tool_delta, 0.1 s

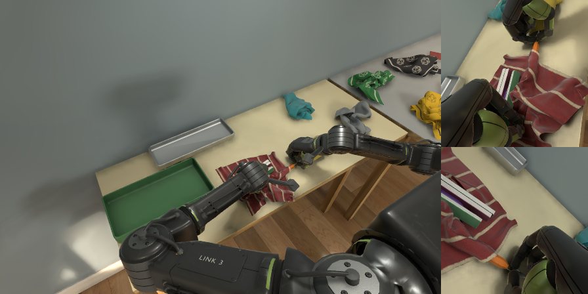R 252 730 585, 1 100 0, -58 1 82, 0, tips 17 36 106, 20 52 107, 7 45 63, -10 43 56, -22 41 51. L 107 720 478, 0 100 0, -26 0 -97, 0, tips 14 -40 124, 17 -50 125, 6 -44 67, -10 -42 59, -22 -40 54. Base. Camera 1515, -2 74 68, 100 2 0

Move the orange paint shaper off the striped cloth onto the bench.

R497501499500500497501t501504498i500496498m500500500r500499500l500500500 L500500502500500500500t501493498i501506498m500500500r500500500l501500501 B500500500
